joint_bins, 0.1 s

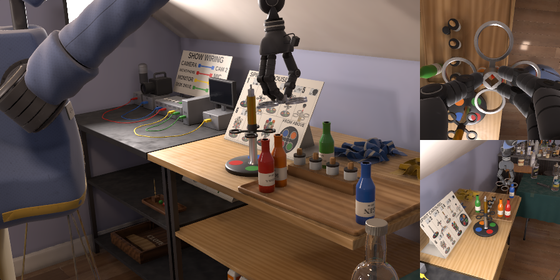R joints 132 15 -120 98 -76 33 -38, 762 -56 315, 4 -14 -99, -92 -39 1, 22, tips 0 -23 176, 15 22 178, -15 22 178. Torso joints 580. Base. Camera 169 -1652 663, 22 94 -27, 97 -24 -6

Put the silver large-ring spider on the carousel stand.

134 121 126 129 139 134 122 11 128 128 128 128 128 128 128 128 128 128 128 128 128
